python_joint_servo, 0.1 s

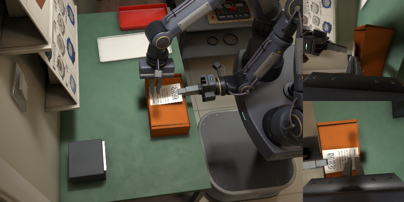R joints -37 42 -25 85 12 56 -78, 512 -16 112, 4 24 -97, 100 -3 3, 9. L joints -86 71 -33 134 58 -60 -78, 418 -11 87, 99 -3 -16, -16 1 -99, 0. Torso joints 423. Base. Camera 620 555 1035, -8 -49 -87, -99 12 3
right.servo_j([-0.651, 0.738, -0.437, 1.479, 0.210, 0.977, -1.355])
right.gripper.move(0.009)
left.servo_j([-1.501, 1.233, -0.584, 2.333, 1.011, -1.044, -1.357])
left.gripper.move(0.000)
torso.move(0.423)
base.move(0.000, 0.000, 0.000)

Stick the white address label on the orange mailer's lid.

right.servo_j([-0.647, 0.739, -0.435, 1.484, 0.211, 0.971, -1.360])
left.servo_j([-1.501, 1.232, -0.584, 2.333, 1.011, -1.042, -1.358])
